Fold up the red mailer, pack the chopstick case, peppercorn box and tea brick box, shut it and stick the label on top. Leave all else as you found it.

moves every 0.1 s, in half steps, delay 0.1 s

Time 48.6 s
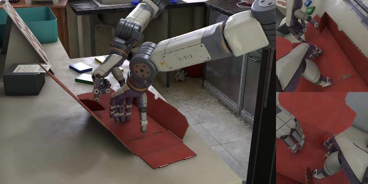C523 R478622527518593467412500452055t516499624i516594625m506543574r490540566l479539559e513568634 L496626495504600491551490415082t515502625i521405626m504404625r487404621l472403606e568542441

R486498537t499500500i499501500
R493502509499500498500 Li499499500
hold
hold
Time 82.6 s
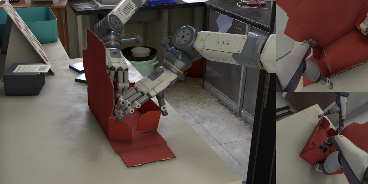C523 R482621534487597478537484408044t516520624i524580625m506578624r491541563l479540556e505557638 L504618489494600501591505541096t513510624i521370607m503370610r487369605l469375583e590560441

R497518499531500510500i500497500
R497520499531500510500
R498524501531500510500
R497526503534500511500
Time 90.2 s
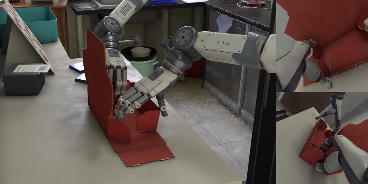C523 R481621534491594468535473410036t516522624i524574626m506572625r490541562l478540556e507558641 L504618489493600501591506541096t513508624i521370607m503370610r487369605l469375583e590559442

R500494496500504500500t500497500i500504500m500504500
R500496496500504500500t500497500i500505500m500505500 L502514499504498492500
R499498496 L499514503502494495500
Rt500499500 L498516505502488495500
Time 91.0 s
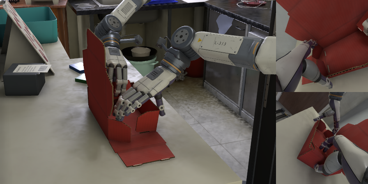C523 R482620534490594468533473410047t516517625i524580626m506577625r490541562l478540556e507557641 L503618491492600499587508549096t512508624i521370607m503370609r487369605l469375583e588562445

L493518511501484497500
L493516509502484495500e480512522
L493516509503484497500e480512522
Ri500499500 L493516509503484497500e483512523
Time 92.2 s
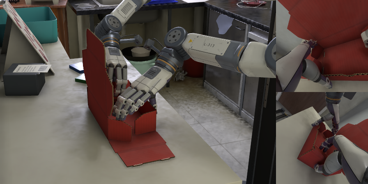C523 R482620534490594468533473410047t515516625i524579626m506577625r490541562l478540556e507558641 L499620495487599493573515566096t512508624i521370607m503368609r487369605l469375583e582569455

R498504501503502501500t500505500i500499500m500496501r500499504l501499503
R498506501506502504500 L499512498
R496508501507500506500t499500500m500495501
R496508501507500506500t500507499i500495499m500497499r500500499 L497512497
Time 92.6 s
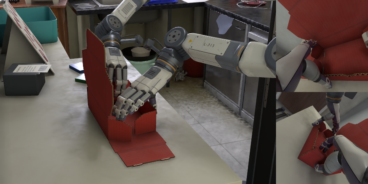C523 R481620534489594469533474409044t515518625i524579626m506576625r490540565l479539559e506557641 L499620495487599493573515566096t512508624i521370607m502368609r487369605l469375583e582569455

R496508501507500506500r500500498l500500499
R496508501506500504500t501508498i500495499m500497498l500500498
R496506501508500504500t501507499i500496500m500496499r500500498
R498506501508500504500t500507499i499495500m500496499l500501498
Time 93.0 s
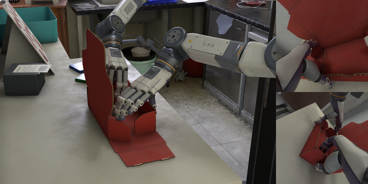C523 R481621535484595474534480408037t515523624i524575625m506573625r490540564l479539558e505556641 L499620495487599493573515566096t512508624i521370607m502369609r487369605l469375583e582569455

R497504499508500504500t500507499i499495499m500496499r500501498
R497504499508500504500t500509498i499494499m500496499
R497504499508500505500t501509498i500494499m500495499r500501498l500500499
R498504501508500505500t501510498
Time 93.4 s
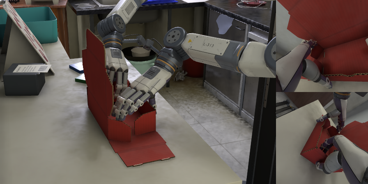C523 R481622535482596479534486407029t515526623i523571625m506569624r490541562l478540556e504556640 L499620495487599493573515567096t512508624i521370607m502369609r487369605l469375583e582569455

R498504501508500504500t501511498i500495499m500495499
R498504501507500502500t501511498i500495499l501500499
R497504499505500502500t501511497i499493499m500495499r500500499
R497504499t501512497i499493499m500494499
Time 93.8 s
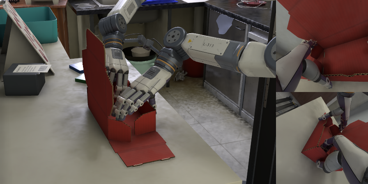C523 R480622536479596484534492406021t515531623i523568624m506566624r490541561l478540556e504556640 L499620495487599493573514567096t512508624i521370607m502369609r487369605l469375583e582569455

Rt501513496i499492498m500493498
R498504501t501515496m499493498r500500499l500501499
Rt501516495i499492498m499492498
Rt502517495i499491498
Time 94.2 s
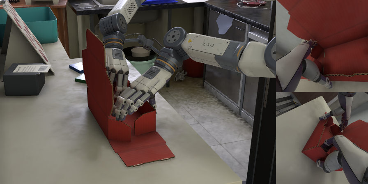C523 R480622536478596485535493406018t515532623i523566624m506564624r490541560l479540555e504556640 L499620495487599493573515567096t512508624i521370607m502369609r487369605l469375583e582569455

R496504501t502518494i499490498m500491497r500501499l500500499
Rt503519493i499489497m500490496
Rt503520493i499488497m500489496r499501499
Rt503521492i499488496m500488495l500500499
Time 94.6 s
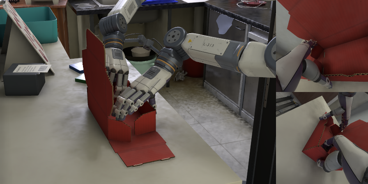C523 R480623536478596485535493406016t515534623i523565625m506564624r490542559l478541554e504555640 L499620495487599493573515566096t512508624i521370607m502369609r487369605l469375583e582569455

hold
Rt503523491i498487496m499487495r500500499
Rt503524491i498486496
Rt503525490i498486495m499486494r500500499
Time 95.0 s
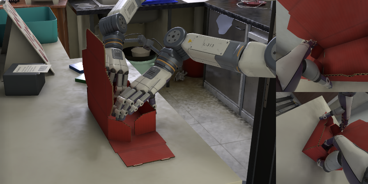C523 R480623536478596485534493406015t515534623i524564625m507563625r490542559l478541553e504555640 L499620495487599493573515567096t512508624i521370607m502369609r487369605l469375583e582569455

R499504498506500500500
R499504496513500500500t504526488i498485494m499485493r500501499l500501499
R499504496518500502500t504527488i498484494
R498504494518500504500
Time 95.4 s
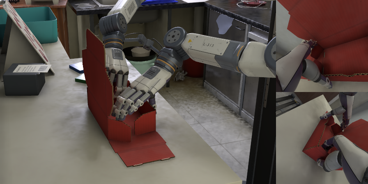C523 R480623537478597489534497406013t515535623i523563625m506563625r490542558l478541552e503555639 L499620495487599493573515567096t512508624i521370607m502369609r487369605l469375583e582569455

R500506494518500504500t504528487m499485493r500500499
R498506494518500504500
R498506494520500503500
R498506494520500503500
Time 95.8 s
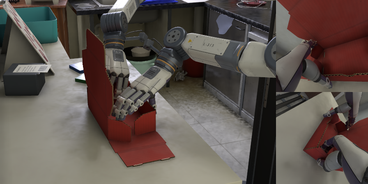C523 R480623537475597501534510407011t514536623i523562624m505561624r490543557l478542552e501556634 L499620495487599493573515566096t512508624i521370607m502369609r487369605l469375583e582569455

R498506494520500503500
R498508494520500503500
R498508494516500503500t504529486m501489495r500500499l500500499
R499506496511500502500
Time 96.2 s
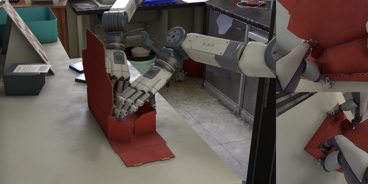C523 R480623536472595514534523409010t515535623i523560624m505560623r490543557l478542552e499556629 L499620495487599493573515566096t512508624i521370607m502369609r487369605l469375583e582569455

R497506499498500494500
R497504503479500484500e505492526
R496504506466502476500
R496502506461502474500
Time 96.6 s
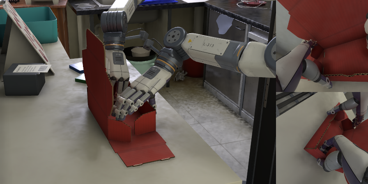C523 R480623536475596512535520408009t515536623i523560624m507560623r490543556l478542551e499556629 L499620495487599493573515566096t512508624i521370607m502369609r487369605l469375583e582569455

R495502504461500474500
R492502503461500474500t503526488m499488495
R492504503469502480500
R494506500483502489500
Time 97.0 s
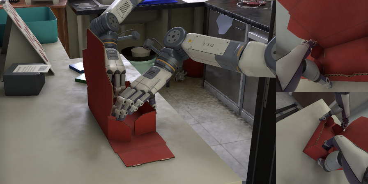C523 R480623537492599486535490407007t515537622i523559623m507559623r490544556l478542551e502556637 L499620495487599493573515566096t512508624i521370607m502369609r487369605l469375583e582568455

hold
Rt504528486i499491496m498491495r500499499
hold
R496508500497502497500
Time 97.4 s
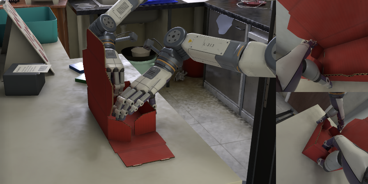C523 R480622537496598480535483408007t515536622i523558623m507558624r490544556l478542551e504557638 L499620495487599493573515566096t512508624i521370607m502368609r487369605l469375583e582568455

R496506500494504500500 L501512497506502493500
R496504500492504503500 L500510496506506493500
R498500501491504503500 L502510493505508492500
R499498498489504504500 L502510493504508492500
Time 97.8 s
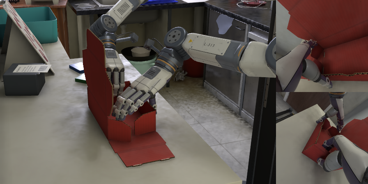C523 R480622537494597478535481408007t515537622i523559623m505559624r490544556l478542551e505557639 L499620495487599494574514565096t513508624i521370607m502369609r487369605l469375583e583568454

R499496498489504506500 L500510496504506494500
R499496498491504505500t503526488i498490496m500489495 L501510497
hold
hold
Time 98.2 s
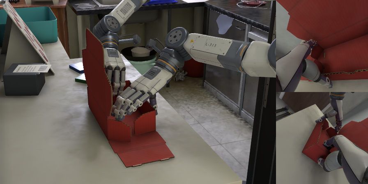C523 R480622537489596472534477409007t515538622i523559623m506559624r490543556l478542551e507557642 L500620494487599494577514563096t513508624i521370607m501369609r487369605l469375583e583567453

R497498497
hold
hold
R499502496505500502500m499488493 L499510498504502494500
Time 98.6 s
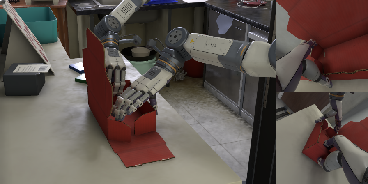C523 R480622537489595472533477409006t515538622i523559623m506559624r490543556l478542550e507557642 L500620494487599494577514563096t513507624i521370607m501369609r487369605l469375583e584567453

R500504494515500505500 L500510496504504494500
R501506491524500508500 L500510496504506494500
R500506489527500509500t503527488i498486495m499485493 L500510496504508494500
R500506489527500509500 L500510496504508494500
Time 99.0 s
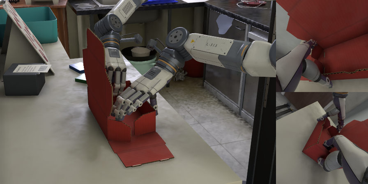C523 R480622537486597480534486407006t515538622i523559623m506559624r490543556l478542550e505556640 L500620494487599494578514561096t513507624i521370607m501370609r487369605l469375583e584567452

R499508492527500509500 L502510495504508494500
R501508491529500510500t504529486i498488496m500488494
R499510492529500510500 L501510497
R499512492529500509500
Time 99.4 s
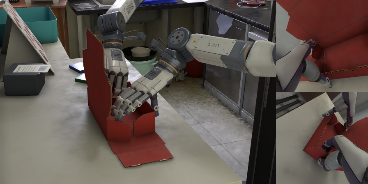C523 R481623536479598498534506406005t515537623i523557623m505556623r490543556l478542550e501556635 L500620493487599495580514558096t513507624i521370607m501370610r487369605l469375583e585566451

R499514492529500509500t504531485i499490496m501491496
R500514494524502508500
R498512494515500505500
R499510498499500496500t503532484i498492497m500493497
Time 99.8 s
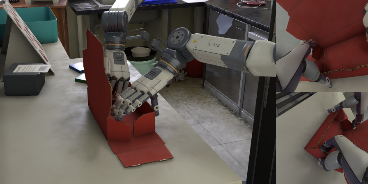C523 R481623536473595515533524409004t515536623i523555623m505555622r490543556l478542550e498556627 L500620493487599495581514558096t513507624i521370607m502370610r487369605l469375583e585566451

R496508501480500486500
R496508506468500478500
R494506507463500475500 L499510498
R494506507461500474500
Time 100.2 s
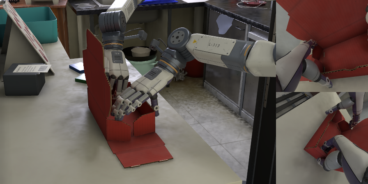C523 R481623536480598506534512407004t515537623i522556623m506555623r490543556l478542550e500556631 L500620493487599495581514558096t513507624i521370607m502370610r487369605l469375583e585566450

R493506505461500474500
R495506504470502481500t503529486i499489495m499489495
R496506501484502491500
R496508500
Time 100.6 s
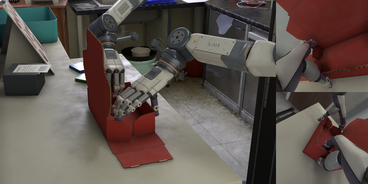C523 R480622536495598481534484407004t515538623i523557624m506557624r490544556l478542551e504557637 L500619493487599495581513558096t513507624i521370607m502370610r487369605l469375583e585566450

hold
hold
R497516497500504496500t502527487i498491496m500491495
R498524494500506496500t501521491i498494498m501494497
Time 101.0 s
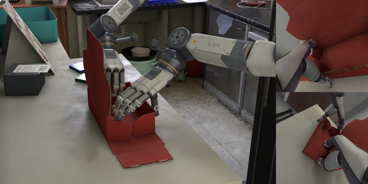C523 R480622536495598479534482408004t515538623i524556623m505556624r490544557l478542551e504557638 L500619493487599495581513557096t513507624i521370607m502370610r487369605l469375583e585566450

R499530496t500518493i499496499m501496498
R499536496501502497500t502516494i499497499m500496497
R499542496t502515495i500498499m500497498
R499546498t502513495i500499499
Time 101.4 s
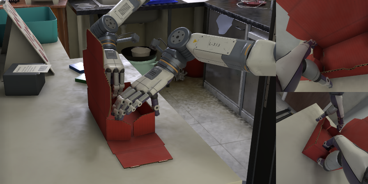C523 R480623536494598479532482407005t515536623i523556624m506556624r490544556l478542551e504558638 L500619494487599495581513557096t513507624i521370607m503370610r487369605l469375583e585566450

R497548499504502492500t501513496m500499499
R498546501t501513496
Ri500501500
Rt501513497
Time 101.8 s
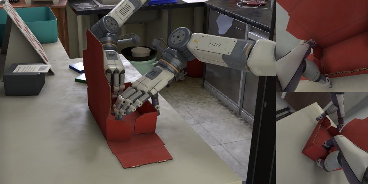C523 R480623535492597479532482407007t515534624i523556623m506556623r490544555l478542550e505558637 L501619494487599495581513557096t513507624i521370607m503370610r487369605l469375583e585566450

R499546503i500501501
hold
Rt501513496
hold
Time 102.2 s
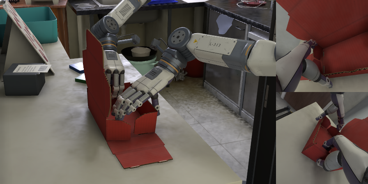C523 R480623535492597479532482407008t515533624i523557624m506556623r490544555l478542550e505558637 L501619493487599495581513557096t513507624i521370607m503370610r487369605l469375583e585566450

hold
R500536504e499504492
R500524504505500492500
R499514503
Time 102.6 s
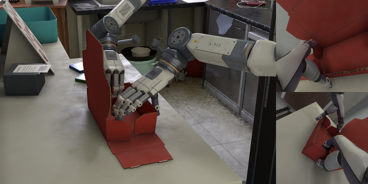C523 R480623535492597479532482407008t515533624i523557624m506556623r490544555l478542550e504558637 L500619493487599495581513557096t513507624i521370607m503370610r487369605l469375583e585566450

R498506501
R498504501502500493500m500499500 L494512500504494494500
L491512503504488494500
Ri500499499m500497499 L489512506504484494500
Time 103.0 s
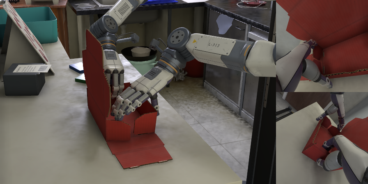C523 R480623535494598481532484407007t515535624i523557624m506557623r490544556l478542550e503557637 L500619493487599495580513558096t513508624i521370607m502371610r487369605l469375583e585566451

L490512508504484494500
hold
Ri500499500 L496512501
hold
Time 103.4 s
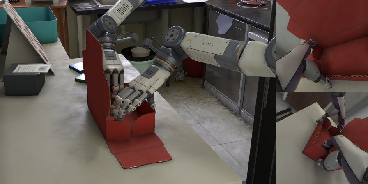C523 R480623535495598481532483407007t514535624i523557623m506556623r490544556l478542550e503557637 L498619495488599494574513566096t512508624i521370607m502371610r487369605l469375583e582568455

hold
Rt502512496 L497510499
hold
R497510499
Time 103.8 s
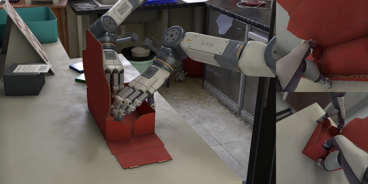C523 R480623535495598481532483407007t514535624i523556624m506556623r490544556l478542550e503557637 L498619495488599494574513566096t512508624i521370607m502371610r487369605l469375583e582568455

R497520499
R498530501
R498540501t503513496
R498546501t501513496m500499500 L495512498503498497500
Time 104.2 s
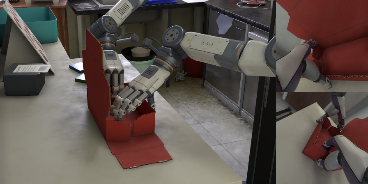C523 R480623535494598480532483407007t515534624i523556623m506555623r490544555l478542550e504557637 L498619495488599494574513566096t512508624i521370607m502371610r487369605l469375583e582568455

L495512498
R500546504
R500548504
hold
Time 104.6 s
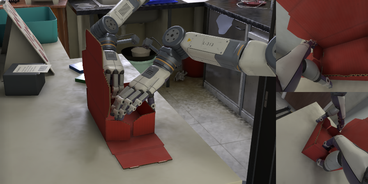C523 R480623534492597479533483407007t515534624i523556623m506556623r490544555l478542550e504558636 L498619495487599494574513566096t513508624i521370607m503370610r487369605l469375583e582568455

hold
hold
L497508492504508494500e502490482
L502504489504516494500
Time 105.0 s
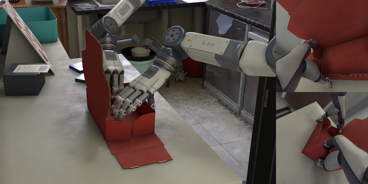C523 R480623534492597479533483407007t515534624i523556623m506556623r490544555l478542550e504558636 L498619495487599494574513566096t513508624i521370607m503370610r487369605l469375583e582568455

L503500484502520495500
L501498487503518497500
L498500490503512497500
hold
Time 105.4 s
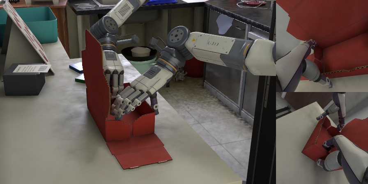C523 R479623534492597479533483407007t515534624i523556623m506556623r490544555l478542550e504558636 L500619493488599496581512557096t513508624i521370607m503374612r487369605l469375583e584565450

hold
hold
R500538506t500507498
R500530506507502491500t500499500m500499500
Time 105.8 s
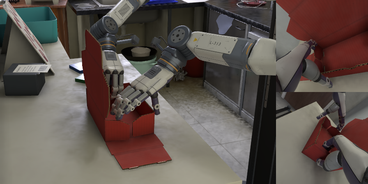C523 R479623534492597479533483407007t515534624i523556623m506556624r490544555l478542550e504558636 L500618493488599497583512555096t513507624i521370607m503375613r487369605l469375583e585565449

R500520504t500498500i500502500m500502500
R500510504506500493500t500496500i500505500m500505500
R498500505t500492500i500510501m500512500r500499502l500499501
R497494503505500496500i501509501m500511501r500499505l500499503
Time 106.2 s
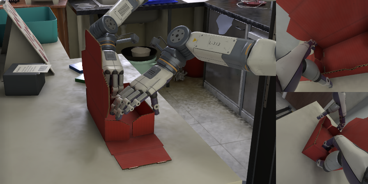C523 R480623534493598482532485407011t515531624i523558623m506557624r490544555l478542550e503557636 L500618492488599497582512555096t513507624i521370607m502376613r487369605l469375583e585565449

R498494501i501507501r500497509l501498506
Ri500504501m500503501r500498505l501500504
Ri500503501r500497504l501500502
Rr500500502l501500502
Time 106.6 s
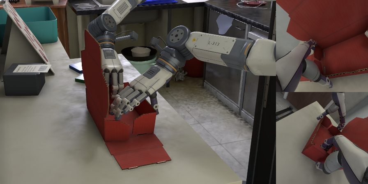C523 R479622535495599484532486406029t515525624i524568625m506568624r490541562l478540555e502556636 L499618492488599497582512555096t513507624i521370607m502376613r487369605l469375583e585565449

Rr500500502l500500502
Rr500500502
Ri500499500m500500501r500500502l500500502 Lt502519491i500503503m503498499r500503503l501502503
Rr500500503 Lt499528484i500500501m503495497r501500500l500499500
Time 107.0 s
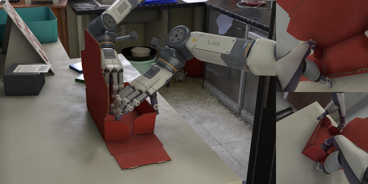C523 R479622535495599484532486406031t515524624i524570626m506569625r490540564l478540557e502556636 L499618492488599497582512555096t513507624i521370607m502376613r487369605l469375583e585565449

Lt501525483i500500499m503495496r500500499
Rr500501502 L500504500i500499498m502495496
Rm500500499r500501502l501499501 Lt502505495m501497497
hold
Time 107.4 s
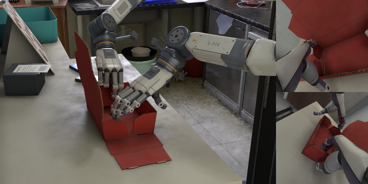C523 R479621535495599484532486406031t515524624i524570626m506570626r490540566l478540559e502556636 L500619492489599497583511555096t514535608i521371607m505369608r488370604l470376584e585565449

Lm499501500
Ri500498499 Lm499502501
Lm499502502
R499502498499500503500 L498494501
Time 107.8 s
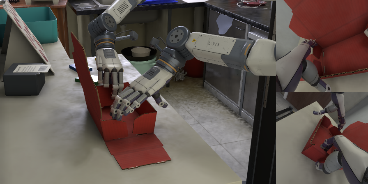C523 R479621535495598484532486406031t515524624i524570626m506570625r490540566l479539560e502556636 L500619492489599497583511555096t515537606i521371607m505368607r487370604l470376584e585565449

R502502495496502506500 L497482499m499502502
R504500492493502509500i499499500 L494476496501504497500
R505498490490502512500 L487478488504510492500
R504496492492502512500 L481484484506514487500
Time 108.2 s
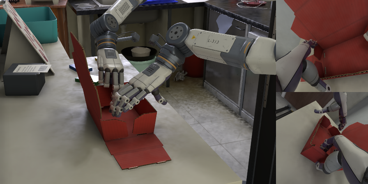C523 R479621534492598482532485406031t515524624i524569625m506570625r490540567l479539560e503557637 L499616492489599497583511555096t515537606i521371607m504370608r487370604l470376584e584564448

Rr500500499 L478486480508516486500m500500499
L484490485507514489500
Rt500505500i500498500m500498500r500500498l500500499 L491494493
Rt501509498i500496499m500496499r500500497l500500497
